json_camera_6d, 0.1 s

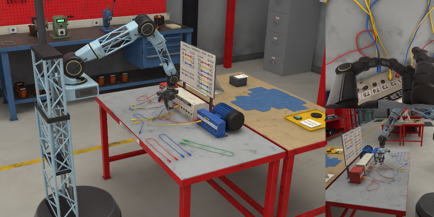R 32 -10 3063, -13 78 62, -29 -62 72, 0, tips 0 -13 158, 30 95 176, 0 7 160, -30 95 176. Camera 1222, 0 -93 -38
{"arm": {"position": [0.032, -0.010, 3.063], "rotation": [-0.948, 0.084, -0.307, -0.291, -0.624, 0.725], "gripper": 0.000, "thumb": [0.000, -0.013, 0.158], "index": [0.030, 0.095, 0.176], "middle": [0.000, 0.007, 0.160], "ring": [-0.030, 0.095, 0.176]}}

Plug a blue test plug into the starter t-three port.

{"arm": {"position": [0.069, -0.002, 3.097], "rotation": [-0.882, 0.136, -0.451, -0.430, -0.626, 0.651], "gripper": 0.001, "thumb": [0.000, -0.004, 0.153], "index": [0.030, 0.094, 0.177], "middle": [0.000, -0.007, 0.151], "ring": [-0.030, 0.095, 0.176]}}
